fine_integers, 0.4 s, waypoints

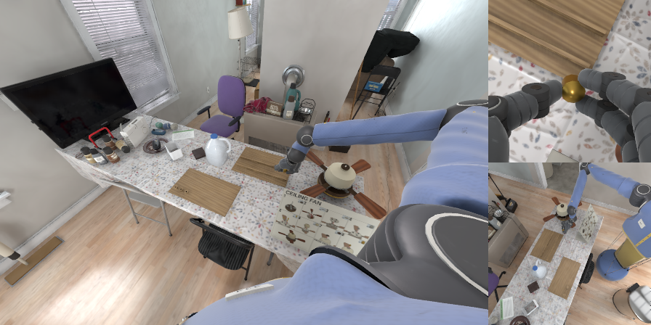R 641 -518 952, 40 -20 -90, -40 -92 2, 13, tips 0 -18 175, 15 18 177, -15 18 177. Base. Head -23 46. Camera 130 -41 1698, 64 -27 -72, -39 -92 0
64063,-51826,95226,28909,-5945,6679,1336,0,-1801,17528,1517,1803,17738,-1517,1767,17714,0,0,0,-3995,7987

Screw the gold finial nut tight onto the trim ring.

58914,-65745,98302,28304,-5787,5860,0,0,-138,16862,1517,314,17189,-1517,431,17249,1,-2,0,-3972,7990
